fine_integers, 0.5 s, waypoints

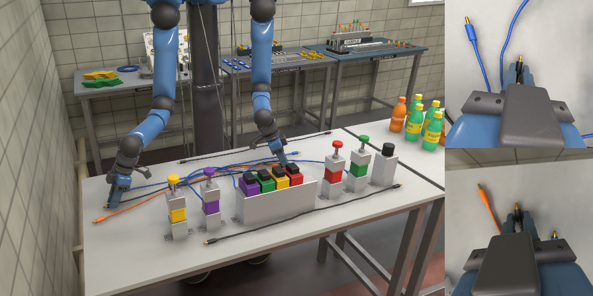R 461 -545 878, 5 -42 -91, -99 -13 0, 22. L 445 155 878, 17 39 -91, 92 -40 0, 15. Base. Camera 1565 -521 1629, -83 30 -47, 35 94 -2
46125,-54545,87801,21166,-18593,4619,2156,44499,15501,87843,-23909,-15613,-5292,1519,0,0,0

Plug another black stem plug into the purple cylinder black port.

46132,-54550,87767,21176,-18636,4720,0,44516,15495,87815,-23908,-15612,-5290,19,-17,4,0
